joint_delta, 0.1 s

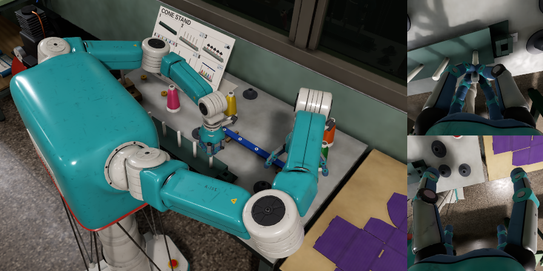R joints 80 95 -64 112 -71 96 -7, 379 -417 341, -1 0 -100, -72 -69 1, 126, tips 0 -73 123, 72 0 123, 0 72 123, -72 0 123. L joints 81 5 -78 80 -102 86 42, 362 -84 116, -1 1 -100, 67 -75 -2, 5, tips 0 9 123, 8 0 123, 0 -9 124, -10 0 123. Torso joints 498. Base. Camera -171 -786 1116, 40 56 -72, 81 -59 -1

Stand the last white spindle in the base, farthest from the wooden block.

R500499500499500500500500i500500500m500500500r500500500 L495497495493495494496495t500472476i463500463m500540460r538500462 B500500500
